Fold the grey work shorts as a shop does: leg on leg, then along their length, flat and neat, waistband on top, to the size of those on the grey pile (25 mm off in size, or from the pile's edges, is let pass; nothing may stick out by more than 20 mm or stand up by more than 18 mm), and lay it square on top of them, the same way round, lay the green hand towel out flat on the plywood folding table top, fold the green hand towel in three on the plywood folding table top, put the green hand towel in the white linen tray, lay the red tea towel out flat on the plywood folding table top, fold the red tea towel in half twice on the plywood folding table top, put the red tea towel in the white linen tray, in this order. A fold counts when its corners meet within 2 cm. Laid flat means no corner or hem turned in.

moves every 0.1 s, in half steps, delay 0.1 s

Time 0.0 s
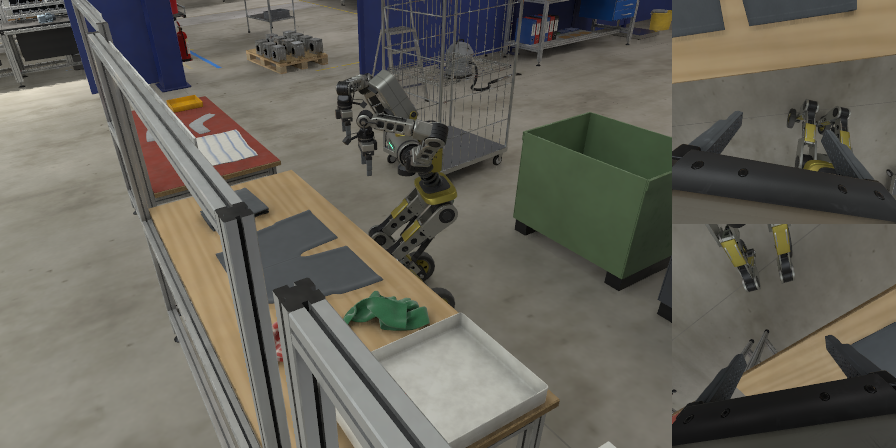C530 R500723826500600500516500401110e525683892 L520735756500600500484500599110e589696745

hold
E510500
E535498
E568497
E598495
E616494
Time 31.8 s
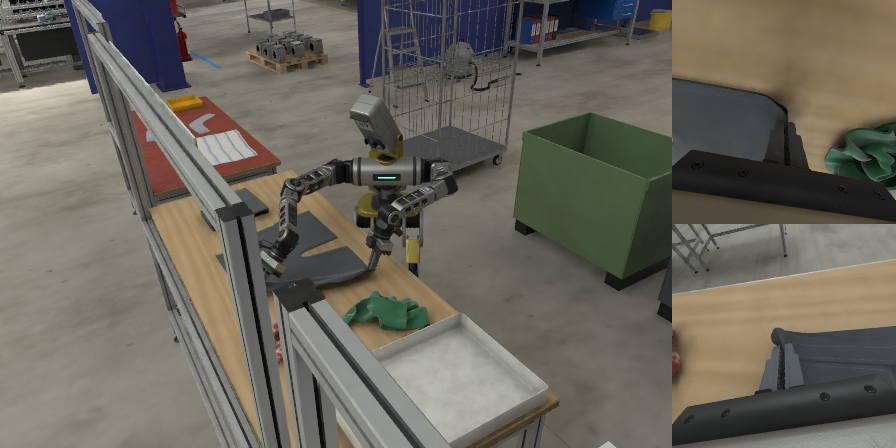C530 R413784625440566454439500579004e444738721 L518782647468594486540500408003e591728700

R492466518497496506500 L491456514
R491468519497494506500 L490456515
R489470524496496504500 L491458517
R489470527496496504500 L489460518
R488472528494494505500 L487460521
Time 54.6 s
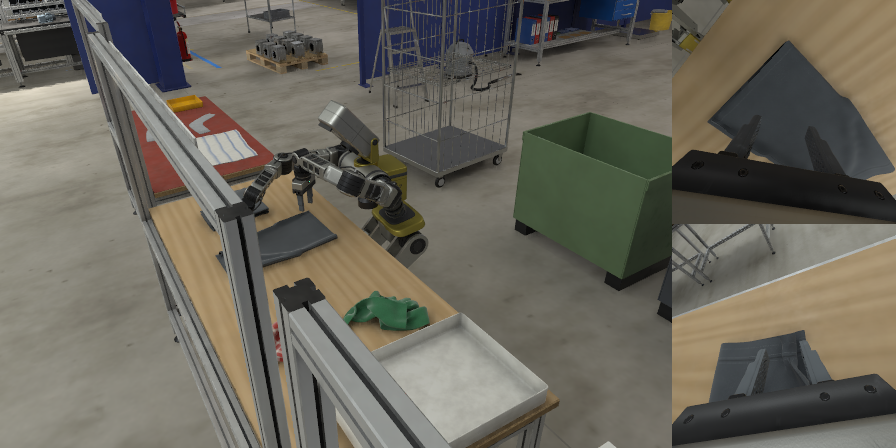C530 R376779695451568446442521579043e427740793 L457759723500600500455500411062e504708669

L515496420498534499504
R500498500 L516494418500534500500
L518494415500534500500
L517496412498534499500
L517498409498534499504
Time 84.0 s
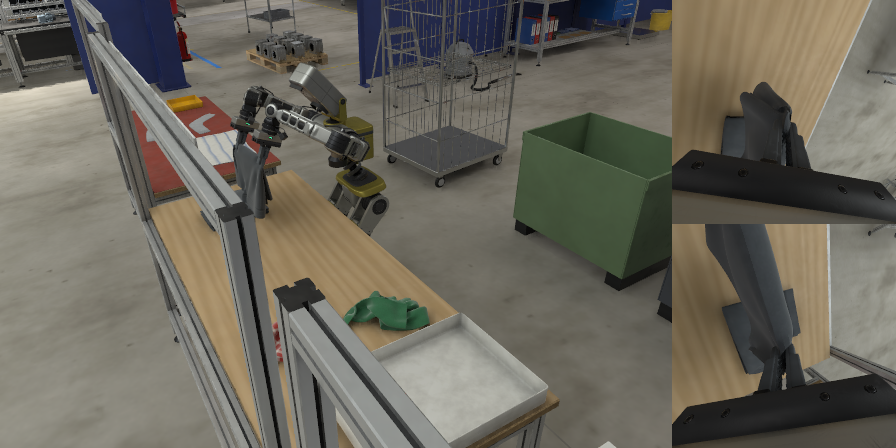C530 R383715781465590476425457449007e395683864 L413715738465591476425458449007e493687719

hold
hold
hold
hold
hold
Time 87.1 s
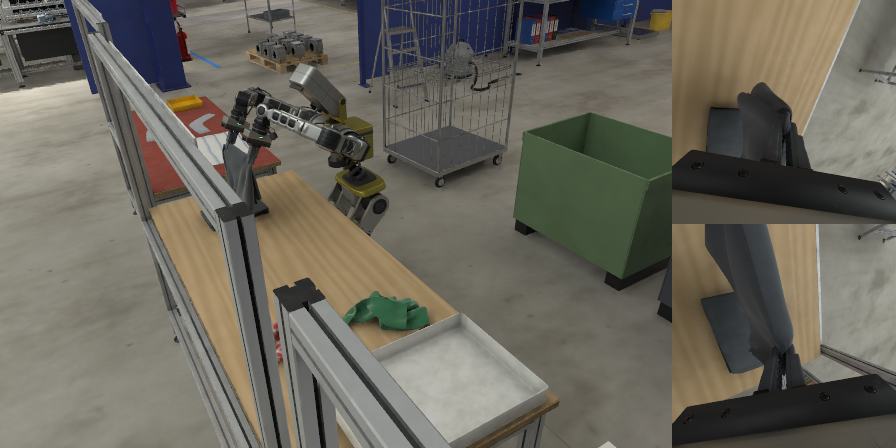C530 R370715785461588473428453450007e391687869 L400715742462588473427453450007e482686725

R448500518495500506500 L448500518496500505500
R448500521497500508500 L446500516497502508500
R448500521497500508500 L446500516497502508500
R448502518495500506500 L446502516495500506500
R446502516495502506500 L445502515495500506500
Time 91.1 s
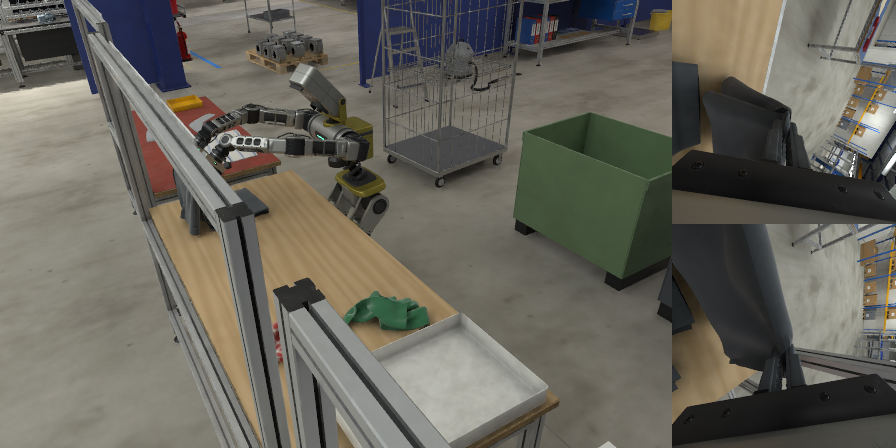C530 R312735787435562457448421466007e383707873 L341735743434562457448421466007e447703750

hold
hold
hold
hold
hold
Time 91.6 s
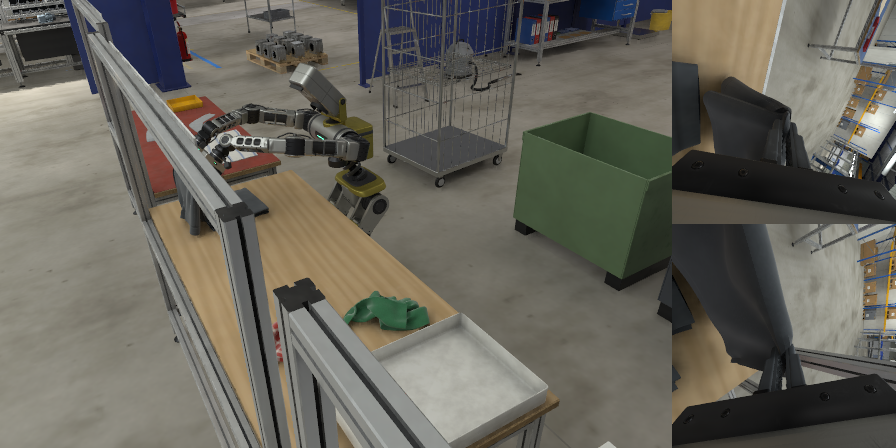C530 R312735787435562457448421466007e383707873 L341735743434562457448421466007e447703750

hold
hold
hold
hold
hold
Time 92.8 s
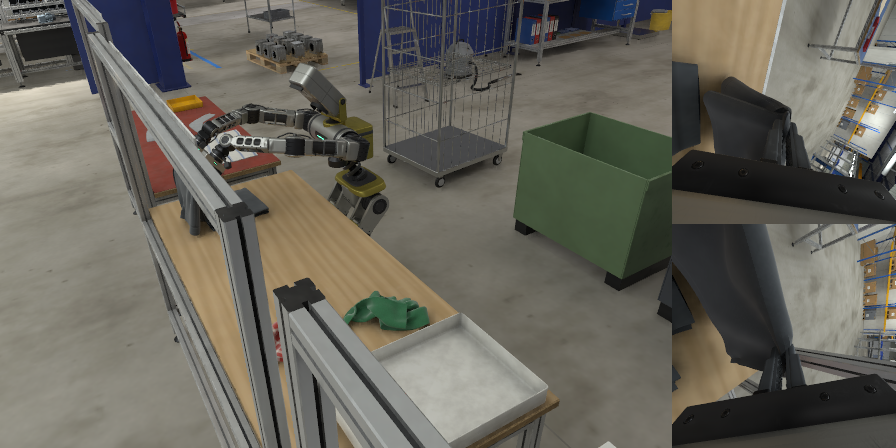C530 R312735787435562457448421466007e383707873 L341735743434562457448421466007e447703750

R532516515 L531516512
R532516515 L531516512e519484479
R530516513 L531516512
R530516513 L530516513
R529516515 L530516513
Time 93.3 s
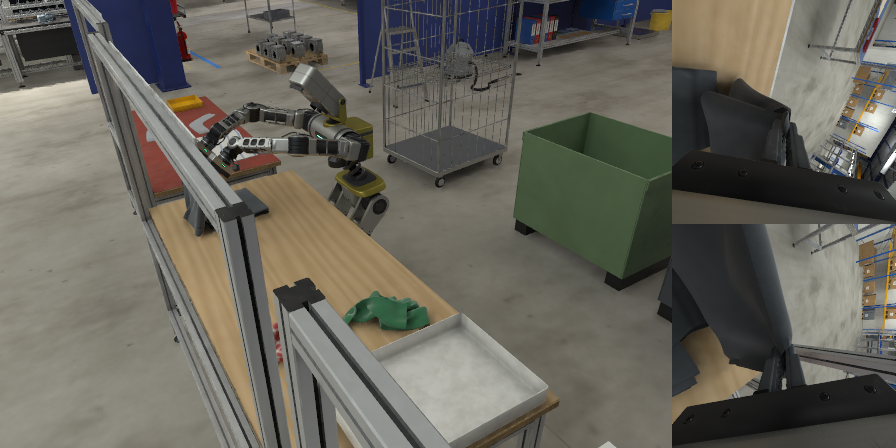C530 R320739790434561456449421466007e383708881 L349740746434561457449421466007e452699744

R529518515 L530516513
R530518516502502501500 L530516513
R530518516 L530518513
R529516515501500498500 L529518515501500498500
R529518515 L529516515
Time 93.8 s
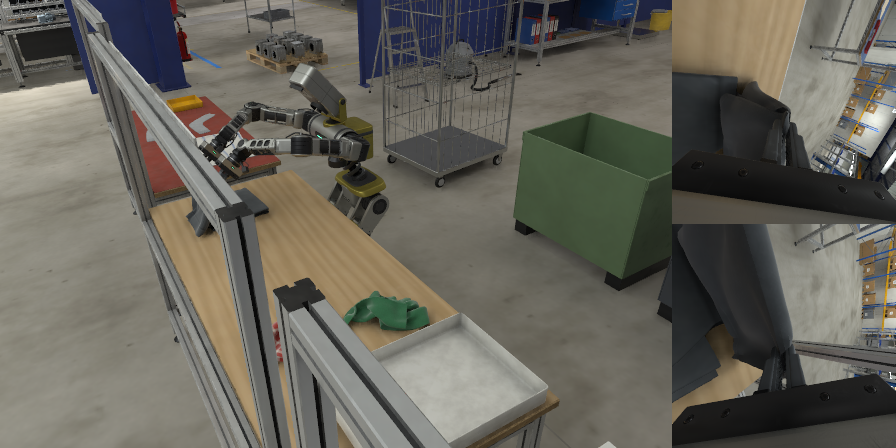C530 R328744794434561457449421466007e383710888 L357745750434561457449421466007e456698740

R530518513501500498500 L529516515501500498500
R530518516501500498500 L529516515
R529518515501500498500 L529518515501500498500
R529518515501500498500 L530518516
R529518515501500498500e503498515 L529518515500498497500
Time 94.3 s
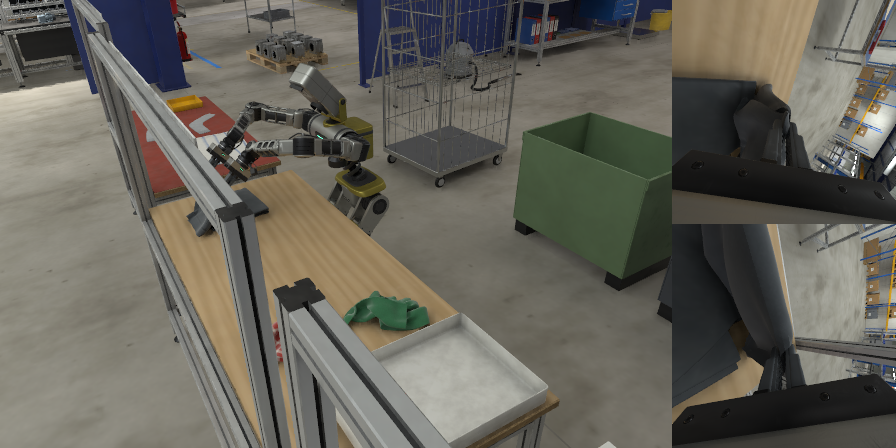C530 R337749799435563457448422465007e384711893 L365749755435563458448422465007e458698737

R529520515502500497500 L529518515501498496500
R528520517 L529520515
R528522517502500497500 L529522515501500498500
R526522518 L528522517502500497500
R525520517501500498500 L526522518502500497500
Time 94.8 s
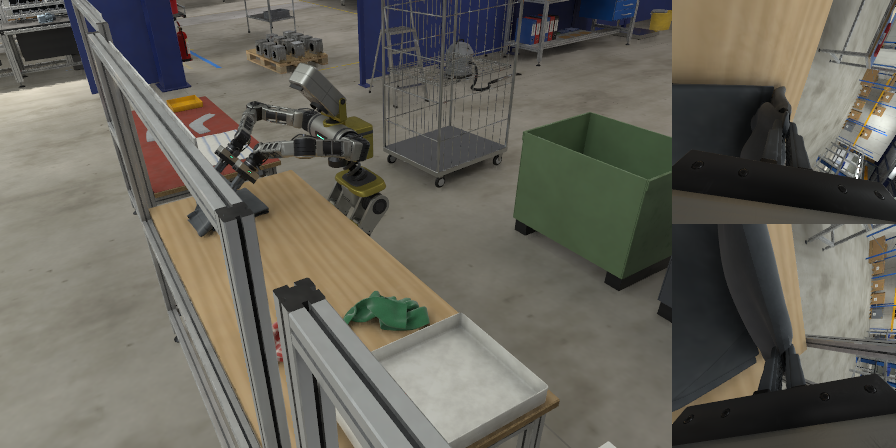C530 R345755803436565458446424464007e385712897 L373755759436565458446424464007e459698735

R525520517502500497500 L526522518502500497500
R526522518 L526522515
R526524518502500497500 L526522515501500498500
R525524517 L525524517501500496500
R523522516500500497500 L525524517
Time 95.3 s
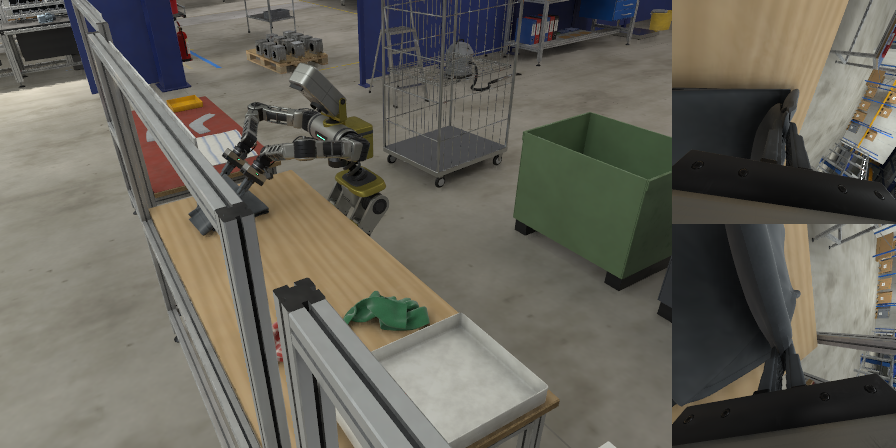C530 R352761808438567460444426463007e385715901 L380761764438567460444426463007e459700734

R523524516502500497500 L525524517502500497500e496502505
R526526515502500497500 L525524517
R523526516 L523524516501500498500
R523524516501500498500e503502510 L523526516502498497500
R523526516502500497500 L523526516
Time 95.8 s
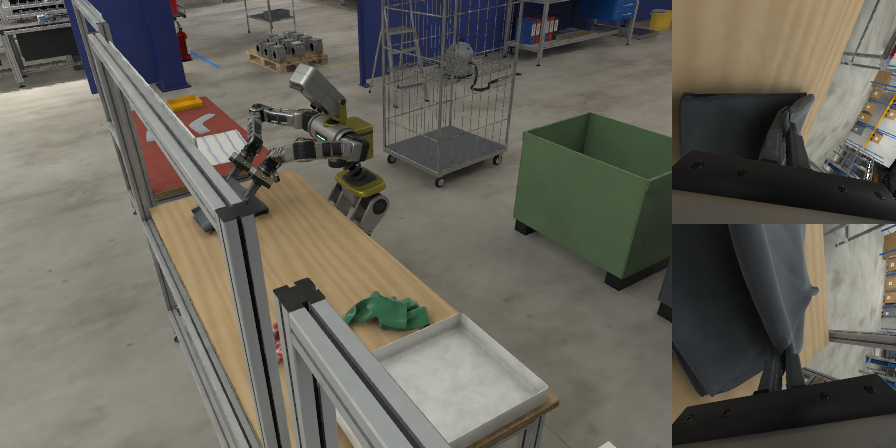C530 R358768812439569460442428462007e386718905 L387768768439569461442428462007e458702735

R523526516502500497500 L523526516502500497500
R523528516502500497500 L523528516
R522526514 L525526514501500498500
R522526514501500498500 L523526513
R523526516 L522528514
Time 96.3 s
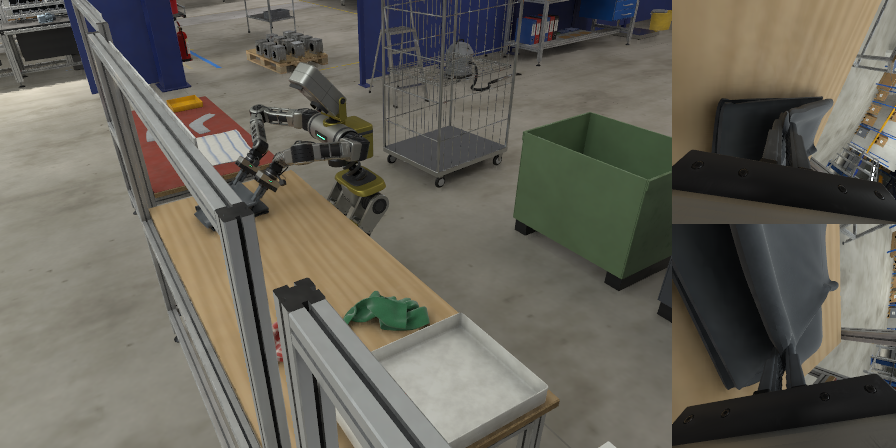C530 R365775816441571462441430461007e387720907 L394775772441571462441430460007e456705736

R523528516 L522528514
R520528513 L522526514
R519526512 L519526512
R512516507 L511516509
hold
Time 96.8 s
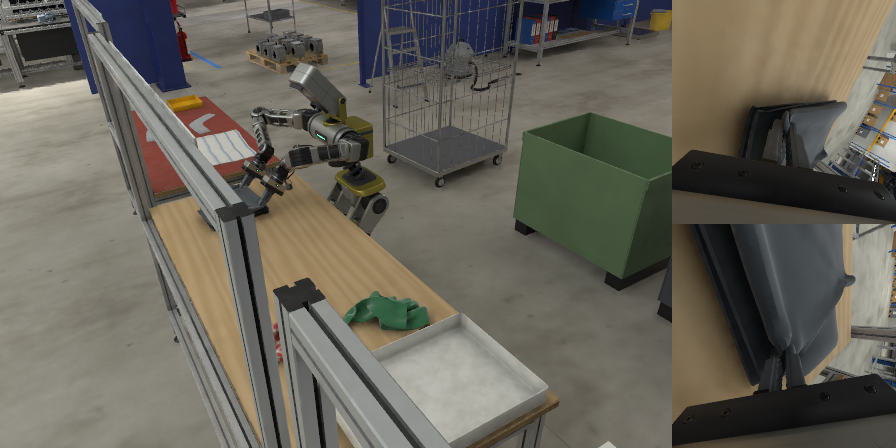C530 R370782820441571462440430461007e388724909 L399782776441571462441430460007e454710737

hold
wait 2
R506504505 L508502503501500496500
R509506507501500496503 L511504506502502494505
R508504506 L509502505
R503498502501500498509 L504500501501500498510
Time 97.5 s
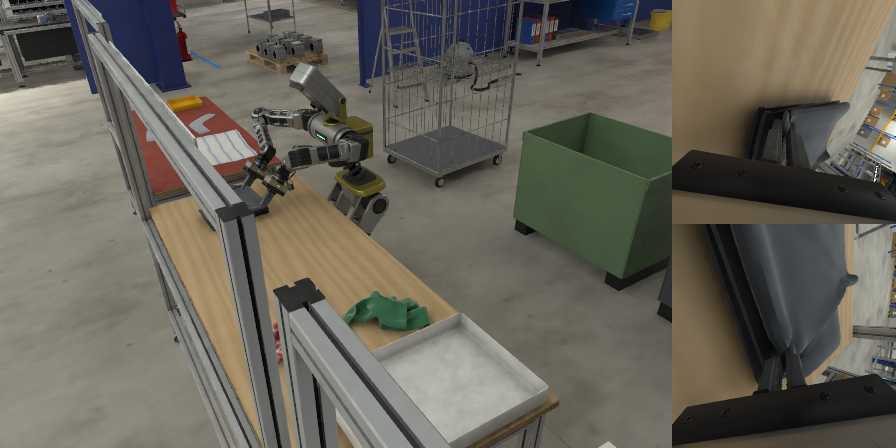C530 R372784821442572461440430461011e388725910 L400784777442572462440431461010e453710737

L503500500
R500496500501500498506 L502500501500500497507
L503498502
R502496501 L506500502
R511494509 L514500508502500497500
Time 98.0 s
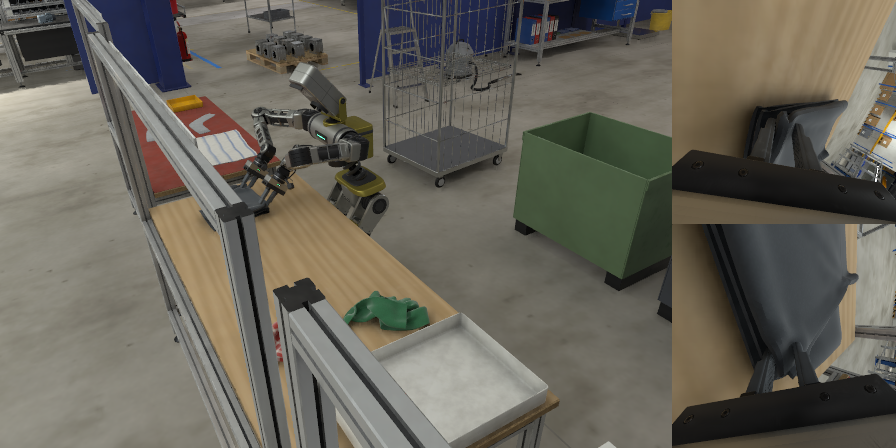C530 R372783821443573462439431460026e388724910 L401783777442572462440431461025e453710737

R522494514501500498500 L523498516
R526494515502500497500 L526494518502500497500
R523490516502500497500 L525490517502500497500
R523488516502500497500 L523486516504500495500
R522484514504500495503e502484507 L522484514502500494504e503494500
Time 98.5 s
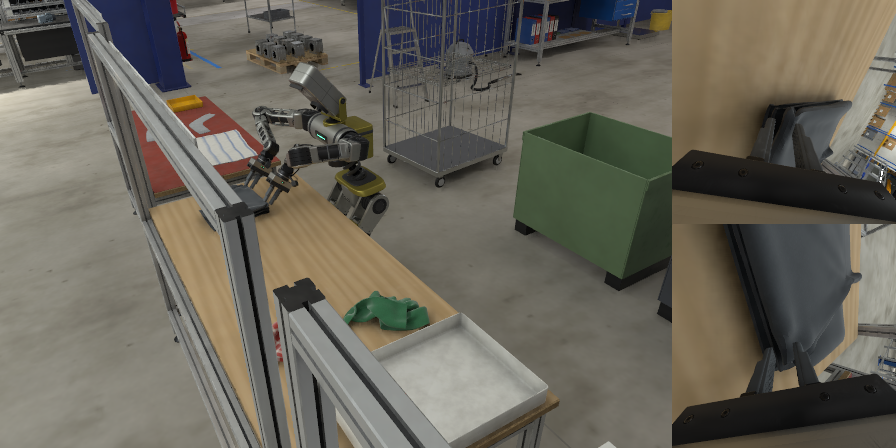C530 R378781825444574463438433459026e390724913 L407781781444574463438433460026e453709738

R519480512505500494500 L517480511503500492500e507480498
R514476508506500492503 L512476507506500492500
R508472506505500491500 L508472506506500492500
R503472502505500491503 L505472504505500491505
R503472500506500492500 L502470501505500491500
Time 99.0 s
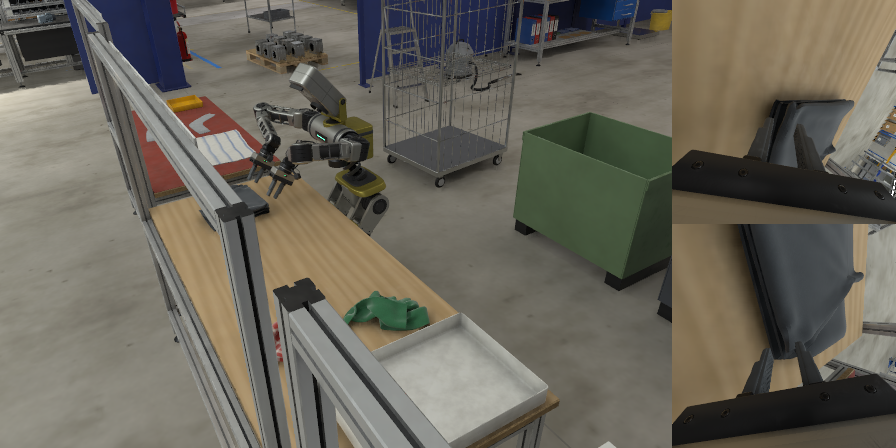C530 R382775828449579466434439457032e391719915 L411775784449579467433439457030e455705737

R503470500506500492500 L500470500506500492500
R502470501505500494500 L500472500505500494500
R499470502505500494503 L502470501502500494504
R500470500503500492500 L502470501502500494500
R500470500502500494500 L500470500505498494500
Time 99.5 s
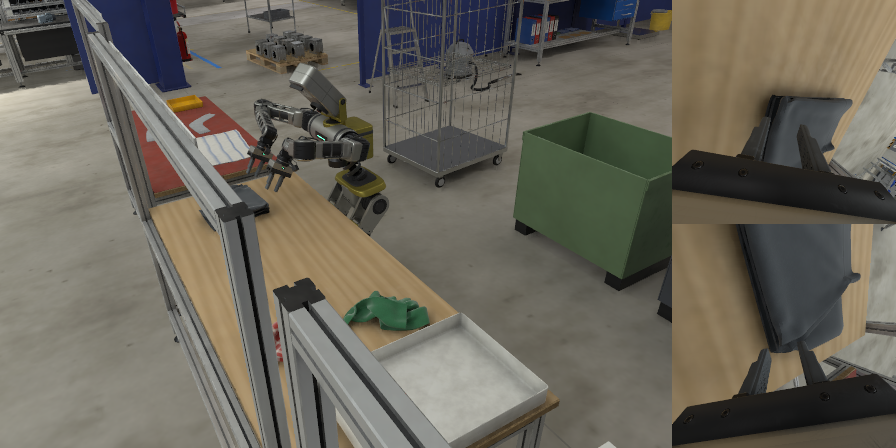C530 R383767828455584470430446454038e391714914 L411767784455584470429446455039e459700735

R500470500504502495500 L498470499505498494500
R500474500504502495500 L500472500504500495500
R500484500502500497500 L500484500
R500494500501498498503
R500500500500500500500
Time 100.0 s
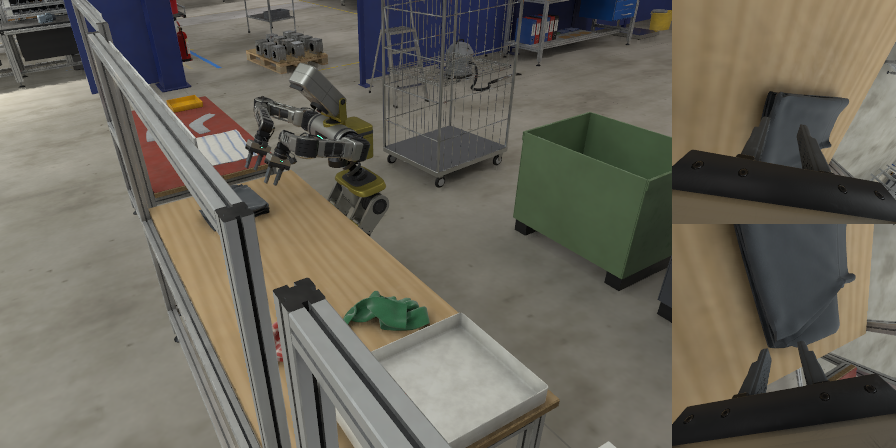C530 R383760828458587473427450453038e391711914 L412760784459587473427451452039e461697734

hold
hold
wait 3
R501502498
hold
hold
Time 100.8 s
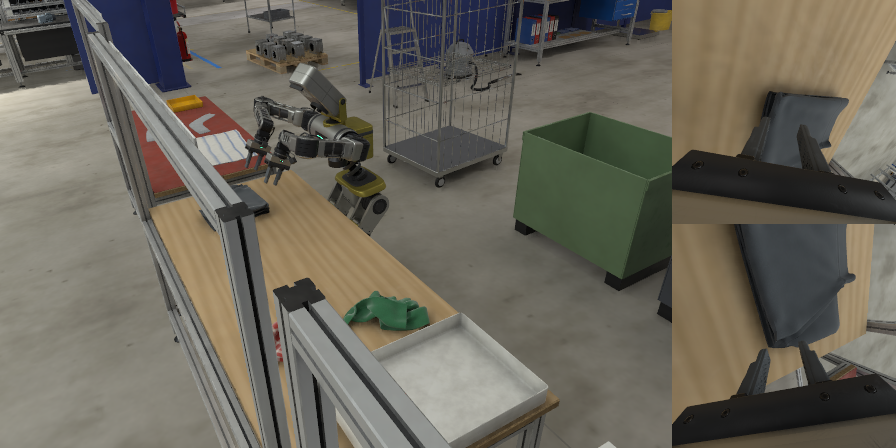C530 R383760828459587473427451453041e391711914 L411760784459587473427451452039e461697734

hold
R486494492495510491500 L497492488510492500500
R474490485486518482500 L493486477520486500500
R471490482484522478500e502496501 L492488471526484500500
R471492482484522478500 L491488473526482500500
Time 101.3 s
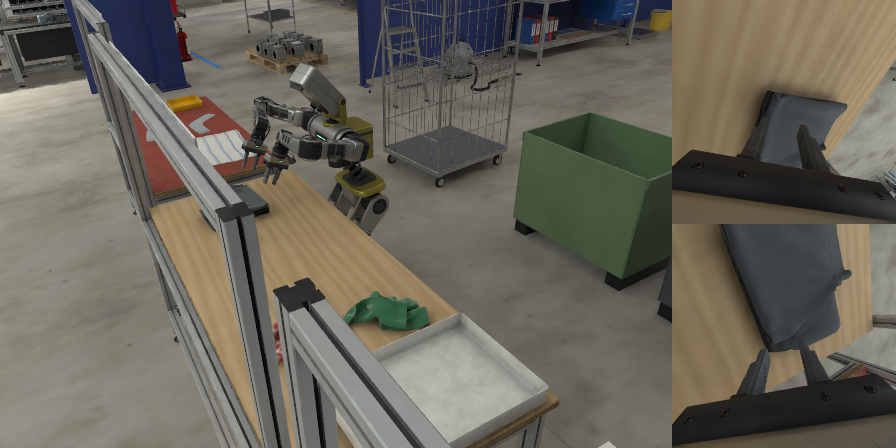C530 R379759826464589471419455463041e391711913 L410758781461589479431456443039e464698730

R470492479484522478500 L489490471524482501500
R470494479484522478500 L489490471524482501500
R472494478486522479500 L491492470524482501500
R470496477486522479500 L491492470524482501500
R471498475484524478500 L489494469524482499500
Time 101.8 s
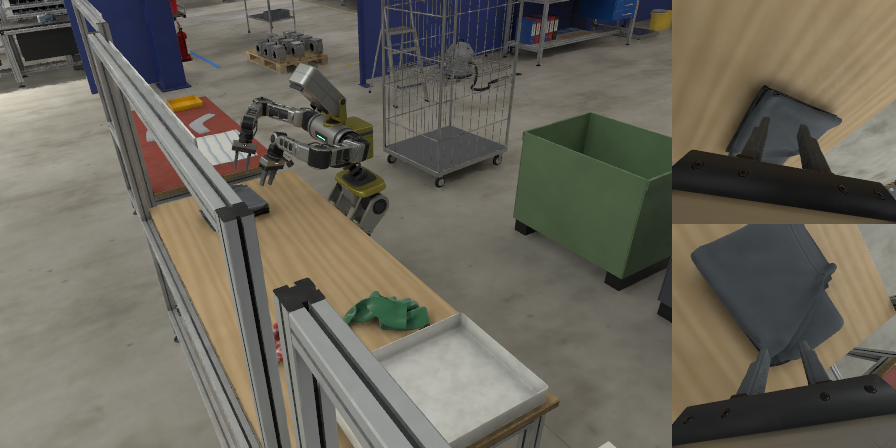C530 R371757820477591464405471487041e390712912 L408755773462592494443472423039e474703721

R471498475484524478500 L488496470524484499500
R470500474485522480500 L488496470524484501500
R470500474485522480500 L488496470524482501500e528512484
R470500474484522478500 L486498469524482501500
R470500474485522480500 L487498467522482502500
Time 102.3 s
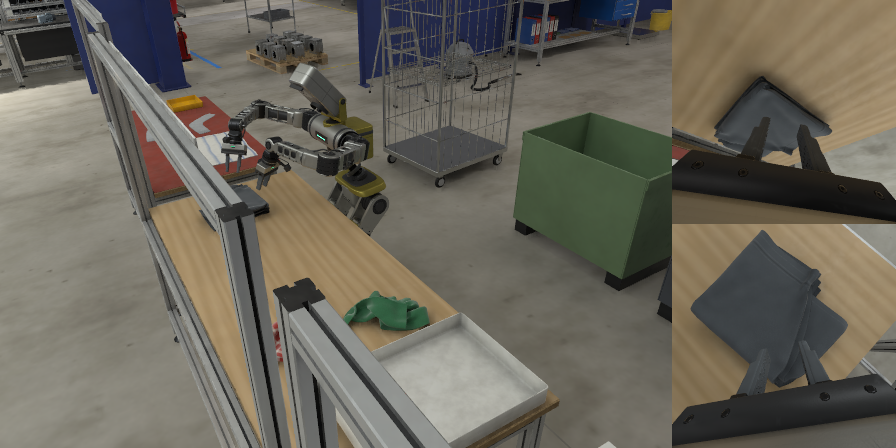C530 R363757813487589455401491512041e388714907 L404754764462592510457492410039e482708716

R468502470487526490500 L486500466515486504500
R465502467490532500503 L483502464508488506497
R464508464492534504500 L484504462502488507497
R464512462493534505500e490492464 L482506461501488508500
R465514457493534505500 L481508460502488507500
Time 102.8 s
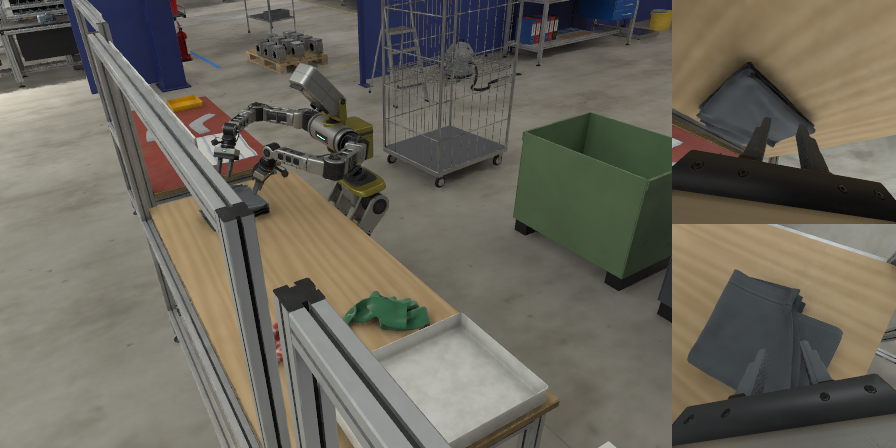C530 R354758805480585451407499536044e385715901 L401754755457589514468500405036e487712713

R465516457493534505503 L481510457502488507500
R465522454493534505500 L479512458501490508500
R466524453493534505500 L478514460501490508496
R466526453493534505500 L479514458502488507500
R465526450493534505503 L478516457502488507500
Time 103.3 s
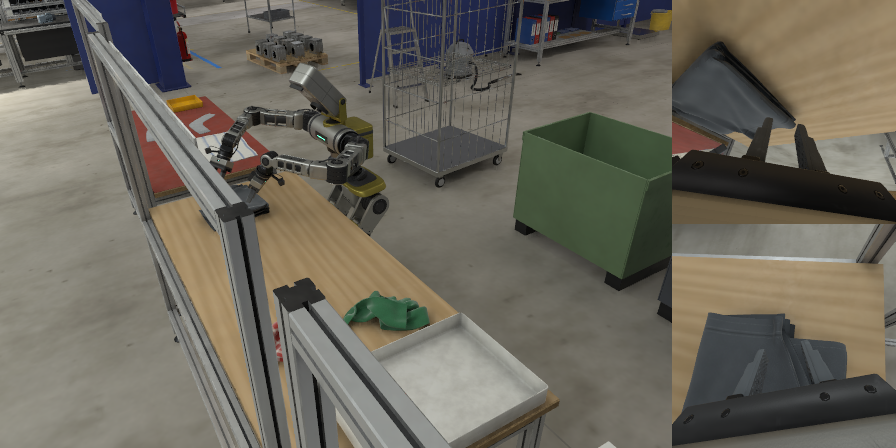C530 R344764791460580456426499567047e382715887 L394758743448585510480500402032e490715711

R464530449493534505500 L476518456501488508500
R467530451493532505500 L478518460499490507500
R482518471498520503500 L487510475499494504500
R495504491
hold
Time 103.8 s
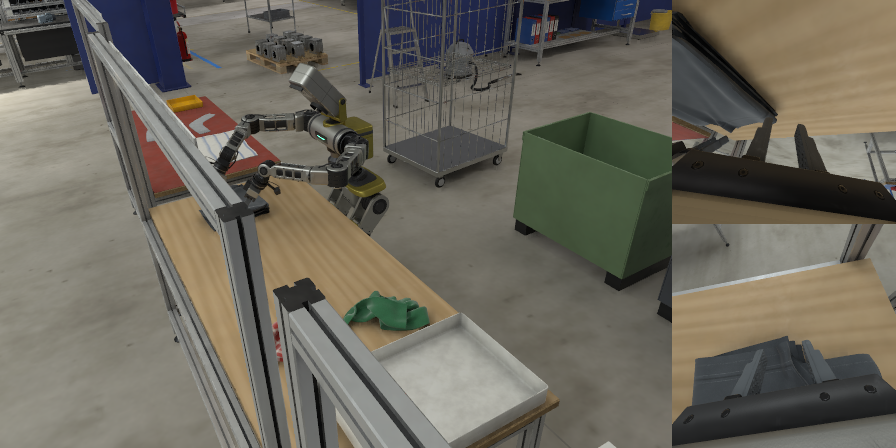C530 R336770780447577465445500583050e382719869 L389761733443582506488500401032e490719711

hold
R503502492499500502490
R505502484499500502479
R508504481
R508506481500500500487
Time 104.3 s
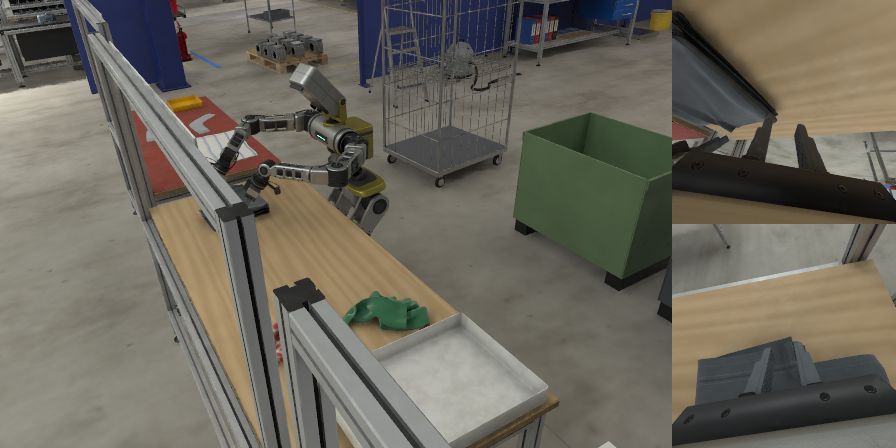C530 R337770778446576464445500583029e382719867 L389761734443582506488499401032e490719711

R508508481
R506510482500500500484
R502514484
R501516488e503504487
R502520491e503502490
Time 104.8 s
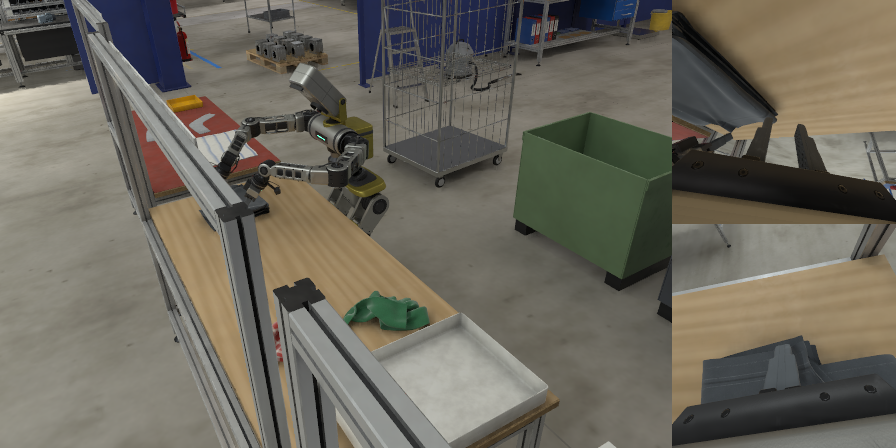C530 R338773773446577464445500583000e383721862 L389761734443582506488499401032e490719711

R499522494
R498522496
R498520499
R497520500 L500500500
R495518503
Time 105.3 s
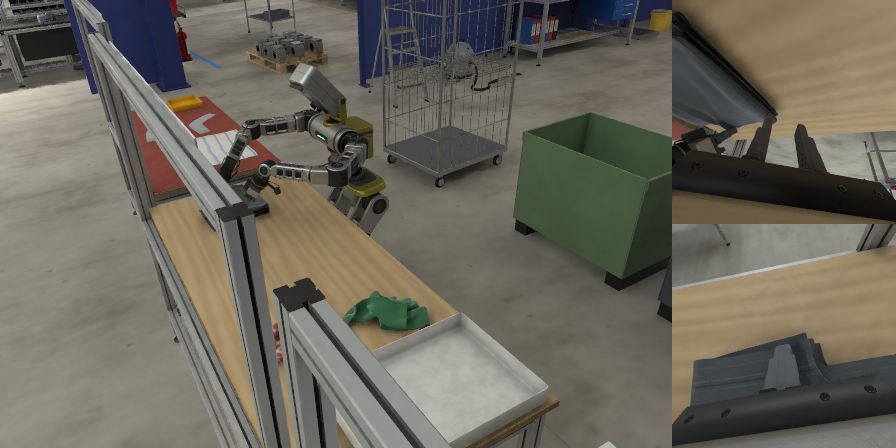C530 R338779772446577465445500583000e384723860 L389761734443582506488499401032e490718711

R493514509
R489508517
R490504520
R491502518
R494500511
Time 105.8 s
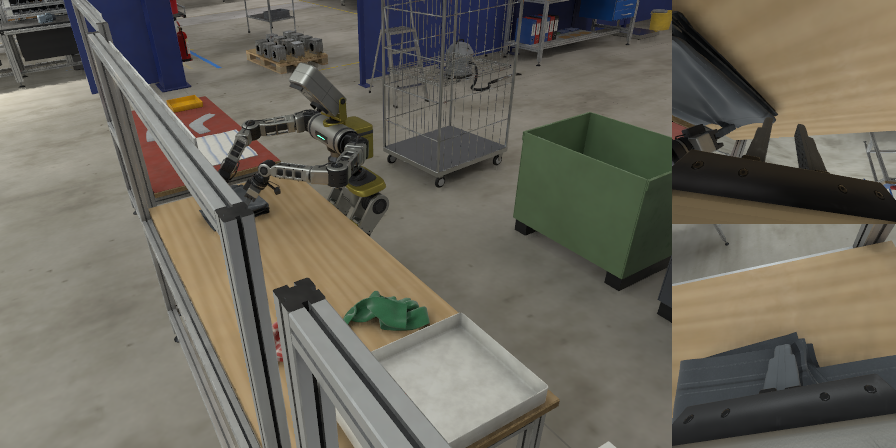C530 R336782775446576464445500583000e383724863 L389761734443582506488499401032e490718711

R498500503
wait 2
R500502500
R500506500
R500510500
R500510500
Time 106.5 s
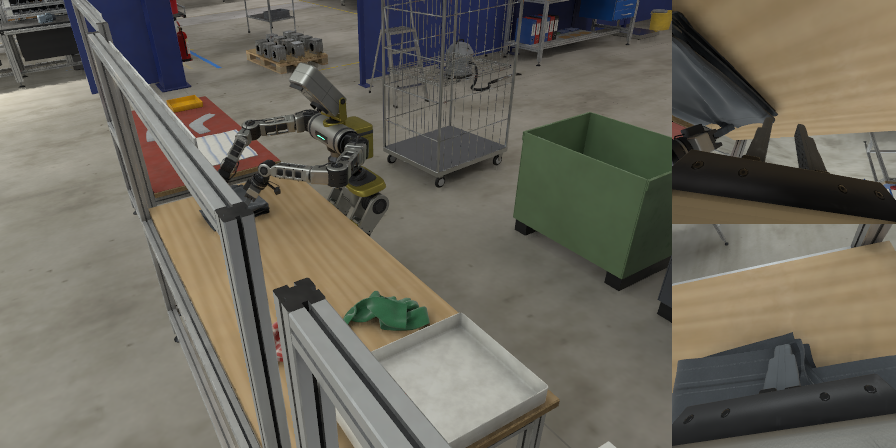C530 R335782776446576464445500583000e383725864 L389761734443582506488499401032e490718711

R499510502
R498510506
R497510508
R495510509
R494512511
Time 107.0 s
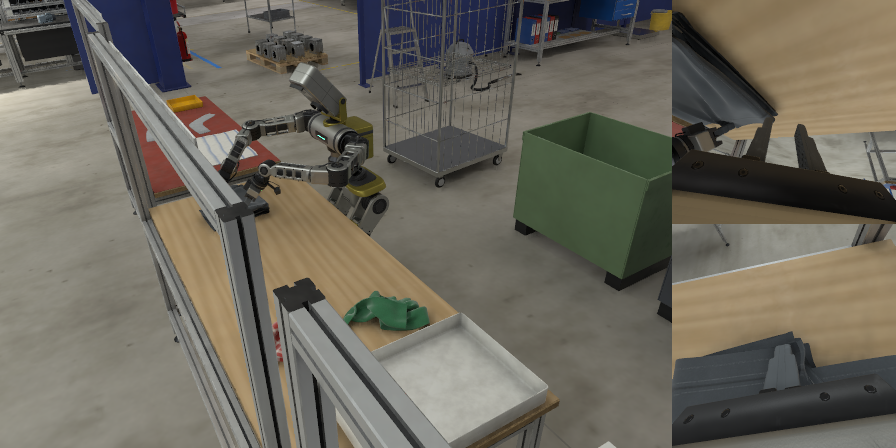C530 R335783776446576464444500583000e383725864 L389761734443582506488499401032e490718711

R493512512
R493512512
R493512512
R494512511
R494512511
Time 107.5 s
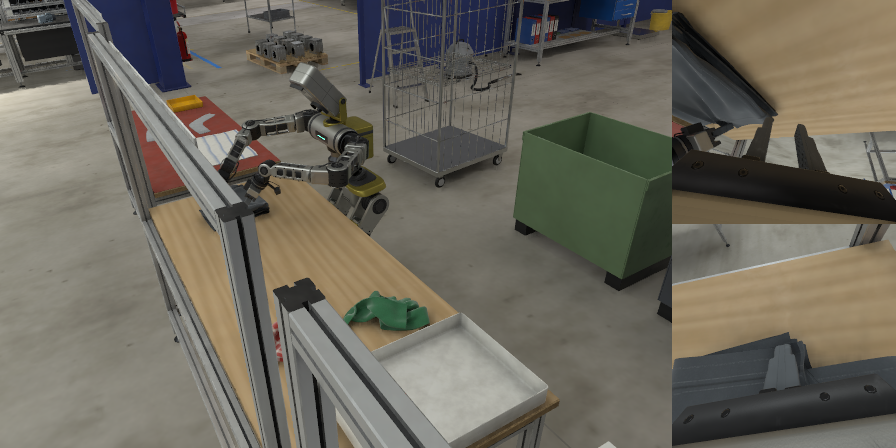C530 R334783778446576463444501583000e383725866 L390761734443582506488499401032e490718711

hold
R497514508
hold
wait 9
R496504512
R493496515501502498510
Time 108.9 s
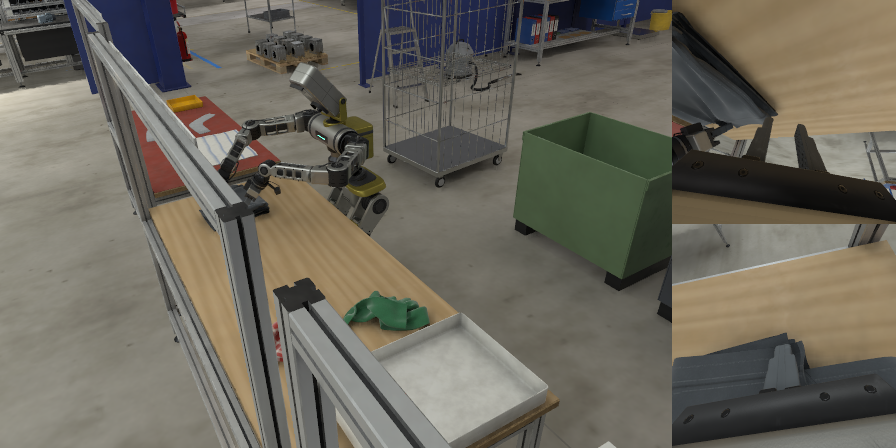C530 R334783778446576463444501583000e383726866 L390761734443582506488499401032e490718711

R493488512501502498509
R497480508500500500508
R499478507
R501478506502500501509
R502478504
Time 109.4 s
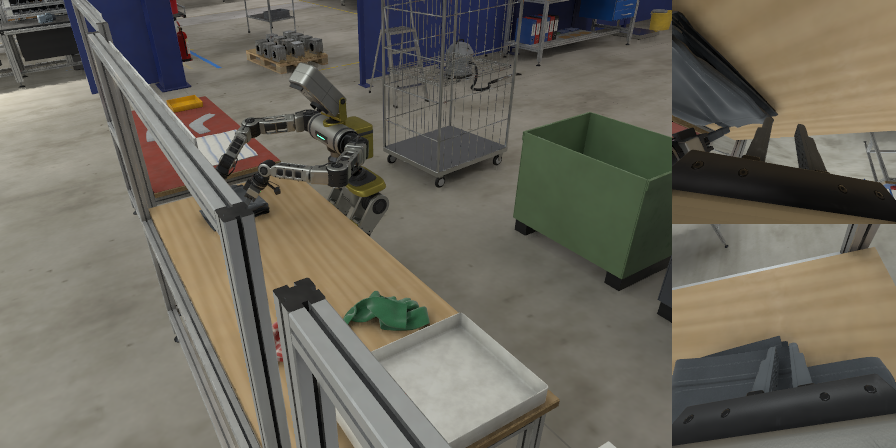C530 R333779782446576464445500583025e382724869 L389761734443582506488499401032e490718711

R503478505500500500508
R503478505
R503478505500500500507
R505478504
R505482504
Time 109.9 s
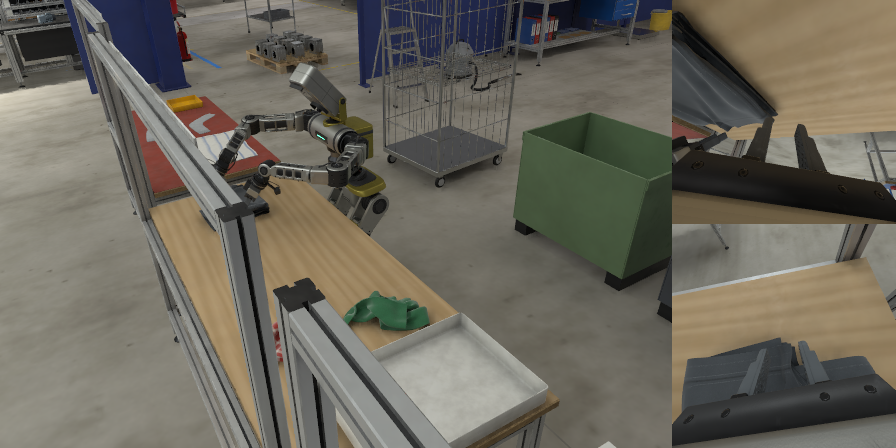C530 R334773783446576464445500583040e382720871 L389761734443582506488499401032e490718711

R503488502
hold
hold
hold
R511476511 L535496494501492498500
R524452524500500500503 L571494490501484496503
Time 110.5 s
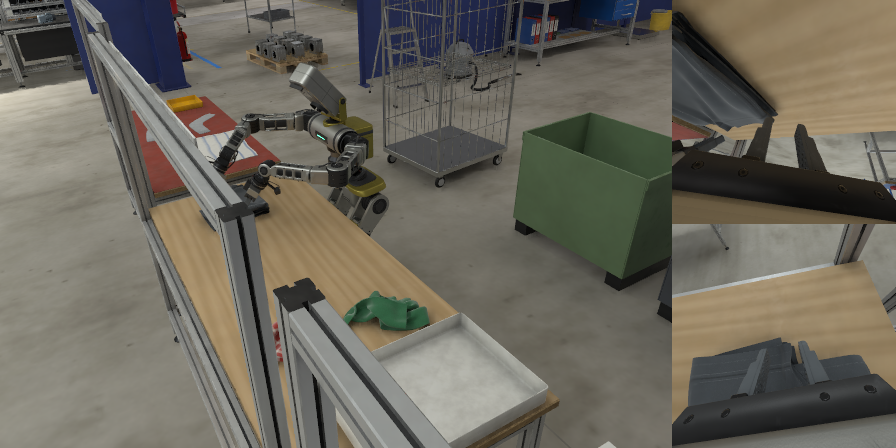C530 R334770783446576464445500583040e382719872 L389761734443582506488499401032e490718711

R529442531 L587490487501482496500
R528450532501500498503 L584492487502482494503
R528458535 L581494487502482494500e571494494
R532462537e506476541 L581494487502482494500e571492497
R535470540502502497500e507474536 L584492487502482494500
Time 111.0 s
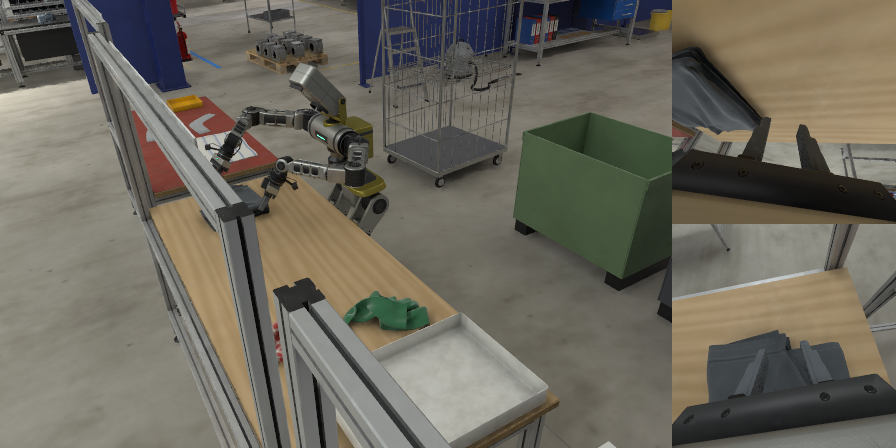C530 R342757791446576464445500583044e382713882 L411759730446584498504501400037e509717708

R535474540503502492500 L584492487502482494504
R535478543506502489500 L584494487502482494500
R537478547507502488503 L584494487502482494500
R540480549507504488500 L584494487502482494500
R542482550507504491500 L582492486501480493505
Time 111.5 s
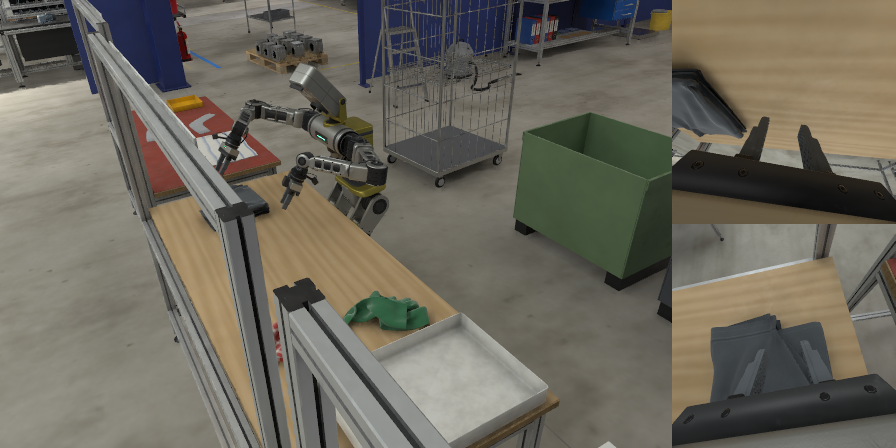C530 R351750802450580467446501584045e384708893 L432758727451587491520502402041e529718710

R541484552507502491500 L582492486501480493500
R541484555506502489500 L584494487502482494500
R546488559507504488500 L584492487501482496500
R547490560509504489503 L584492487501482496504
R547494563507502491500e521494544 L584494487502482494500
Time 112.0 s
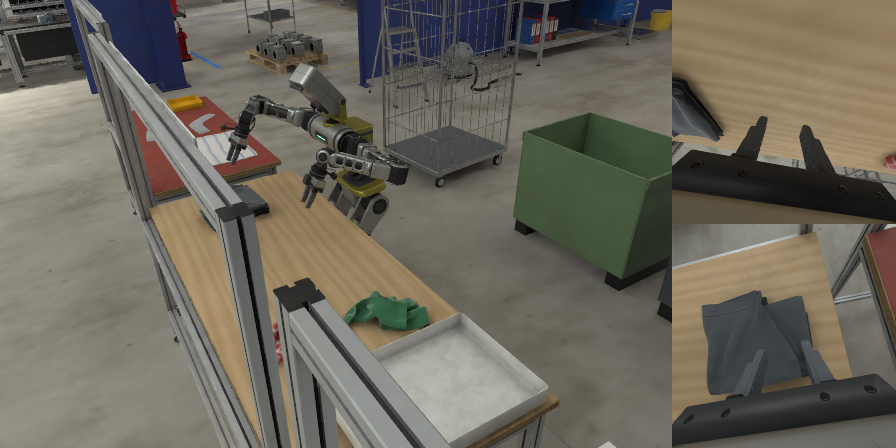C530 R362745817457586474448501586047e388706904 L455756723457589484538502407046e550723718

R544496560506502489500 L577494489502484494500
R527498537 L546496493501490496500e530516526
R509500512 L515498497e505508507
Le498502499
hold
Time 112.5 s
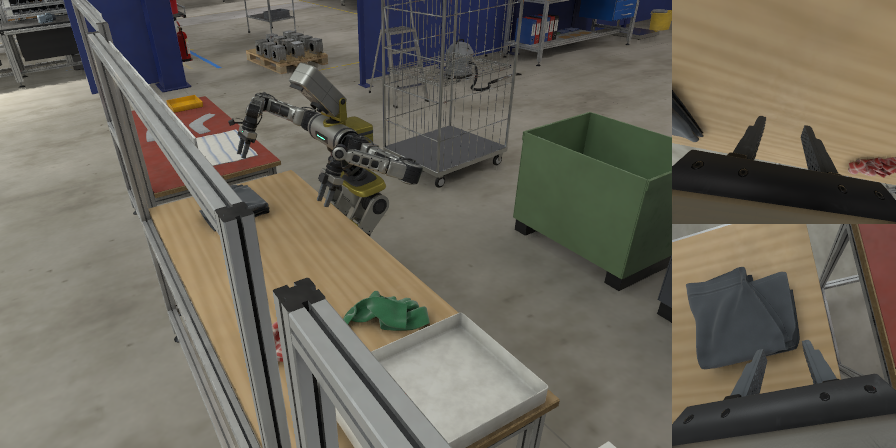C530 R373744830463591479450500587050e392706913 L473754721463591480550501413050e562727727

B499500500
B492500500
B479500500
B464500499
B452500499
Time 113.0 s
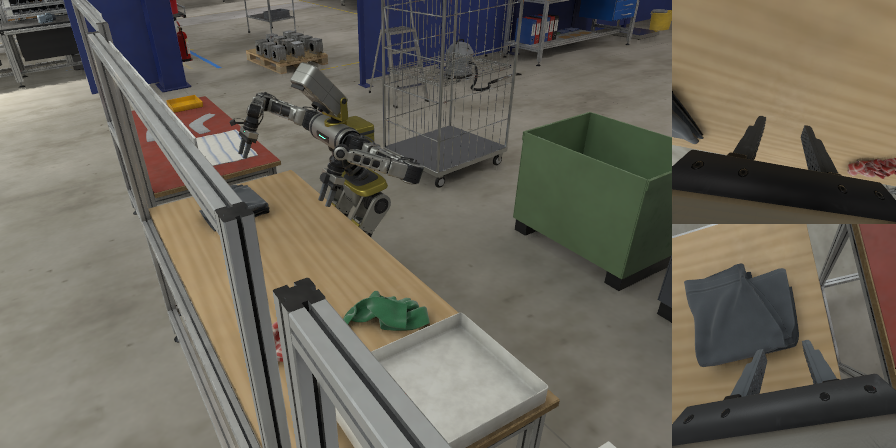C530 R376744832464591479450500587050e395706915 L476754722463591480549501413050e565727729

L502500501 B445500499
B442500499
R500500500 B445500499
B452500499
B462500500
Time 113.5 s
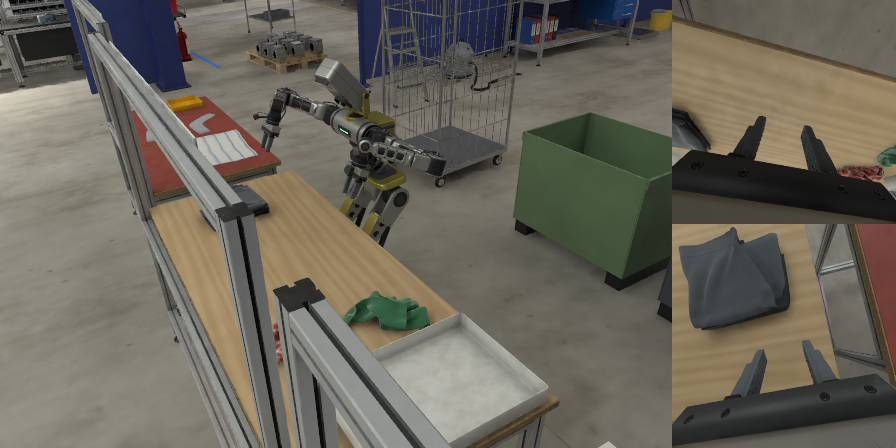C530 R402744847463591479451500587050e421706930 L502754738463591480549501413050e590727743

B476500500
B491500500
B500500503
B502500510
B501500518
